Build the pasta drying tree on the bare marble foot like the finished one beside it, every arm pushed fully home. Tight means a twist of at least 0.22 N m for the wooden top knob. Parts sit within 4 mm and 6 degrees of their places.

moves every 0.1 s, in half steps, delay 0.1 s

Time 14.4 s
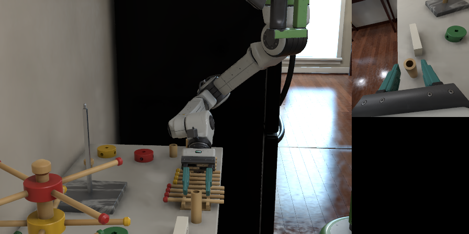C516 R513650566491560421401500511052e533610693

R498510486500500500460
R500504494
R500502498500500500460
R500500500500500500466
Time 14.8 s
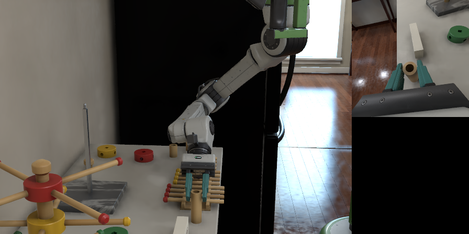C516 R513652563491560421401500511030e533611691

hold
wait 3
R500492500
R498484502
R490472506
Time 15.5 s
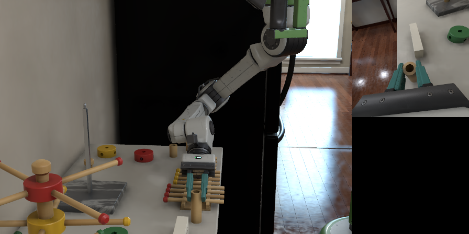C516 R513652564491560421401500511028e533611691

R480464514502500498500
R462464527504500496500
R445466537506500496500
R425464549506502496500e478448526
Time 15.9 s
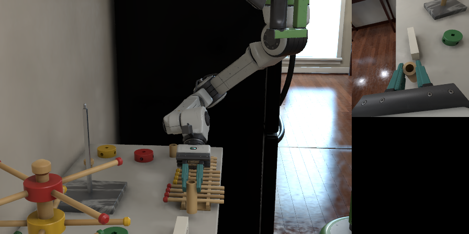C516 R508645567492562422401501512028e530606694

R413460559506502498500e486450528
R405454568504502500500e494454530
R403448570502502502500e500460528
R403446572e504470524
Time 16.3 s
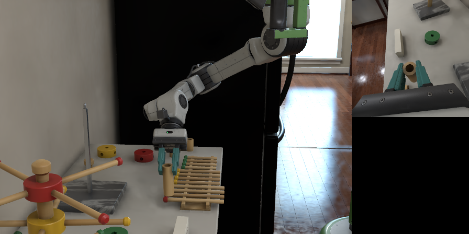C516 R488635581492565425401502513028e526593701

R405448573500500502500
R405448571498498502500
R405446569498498502500
R403442566496498502500
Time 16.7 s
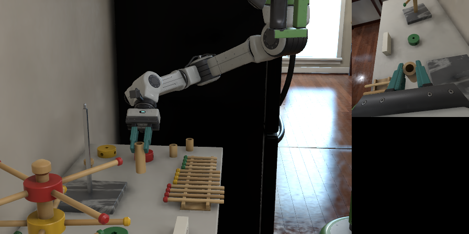C516 R470625594491565425401501512028e526589703

R403440562496498502500
R405442557494500502500
R409444553494502502500
R421450539496502502500
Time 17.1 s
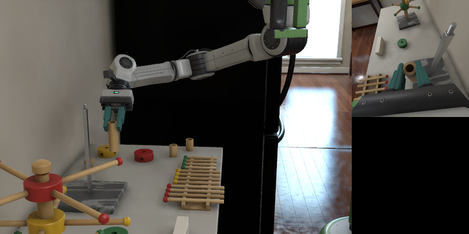C516 R447611609492562422401501511028e519582700

R438460525498500502500
R460474513
R478484506
hold
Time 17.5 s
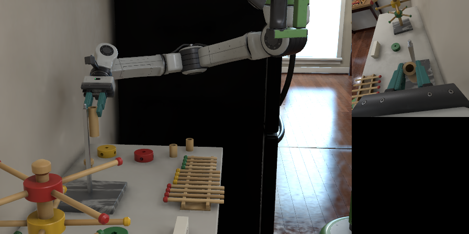C516 R436604614491560421401500511028e515578697

R498498500
hold
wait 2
R500492498
R500482498
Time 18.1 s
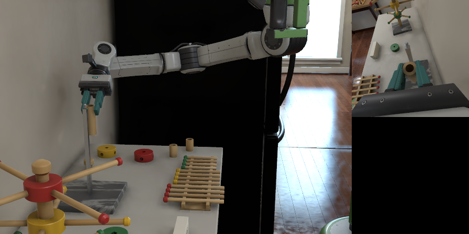C516 R434604614491561421401500511028e514577696

R500460494
R500438490
R498416486
R498404482
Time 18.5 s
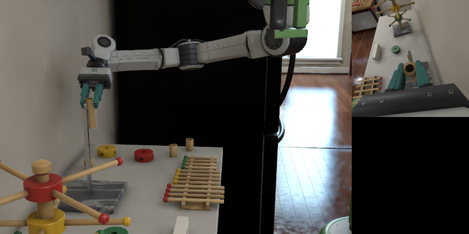C516 R434594613491561421401500511028e512571696

R498404478
R498414472498500498500
R495448458
R493482450
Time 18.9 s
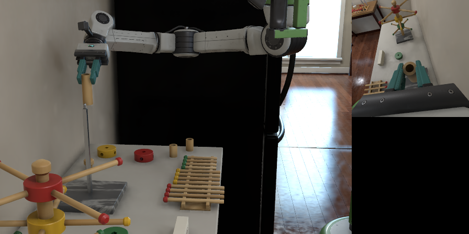C516 R434577608491561421401500511028e509562694

R495512462
R498528484
R500532498
R502530500
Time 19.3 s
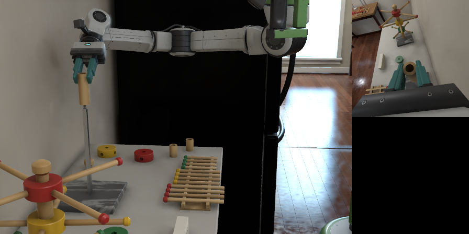C516 R433578601492560421401501511028e506563690

R502534502
R500544500
R500560500
R500574500
